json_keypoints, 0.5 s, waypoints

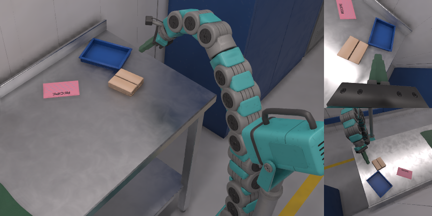R 635 -103 915, 61 13 -78, 47 -86 22, 0. Camera -257 958 2077, 41 -55 -73, -77 -64 5
{"arm": {"points": [560.9, -118.9, 1008.5, 629.9, -94.5, 912.9, 639.2, -111.6, 917.4]}}

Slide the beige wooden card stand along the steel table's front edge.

{"arm": {"points": [557.1, -53.5, 988.7, 630.9, -27.2, 897.2, 635.1, -46.8, 897.2]}}
